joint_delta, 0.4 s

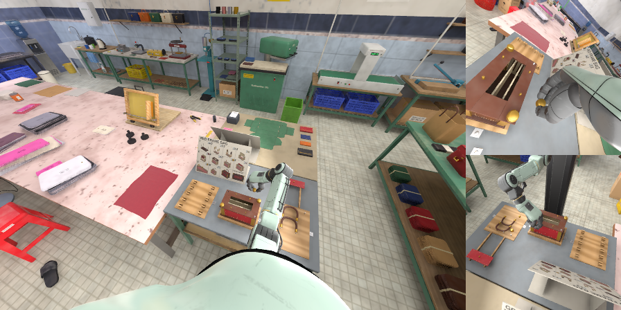R joints 1 27 71 36 -93 -82, 636 108 175, 1 -1 -100, 11 99 -1, 16, tips 20 40 148, 31 75 150, 7 75 149, -13 52 67. Torso joints 837. Base. Head 23 46. Camera 105 31 1011, 64 27 -72, 39 -92 0

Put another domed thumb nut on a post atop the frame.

R408564434506378343485t501512497i499493498m500494498r500500500 B500500500
